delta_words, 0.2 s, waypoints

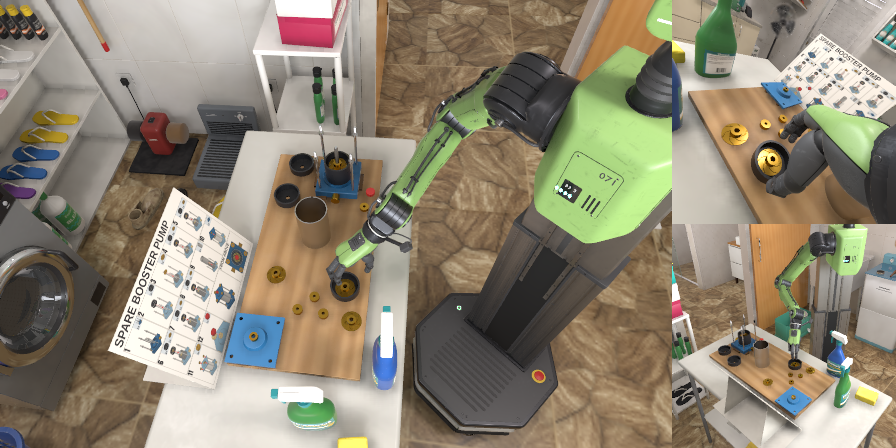R -26 1073 533, -5 100 -8, -93 -7 -35, 68, tips 15 7 124, 24 88 125, 6 91 125, -10 40 66. Base. Camera 1169, -6 84 54, 100 7 0

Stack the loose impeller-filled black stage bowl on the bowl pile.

R left 1 down 10 away 1 tipnear 3 ccw 7 tipleft 4 close 23t500514500i500487500m500488500r500500500
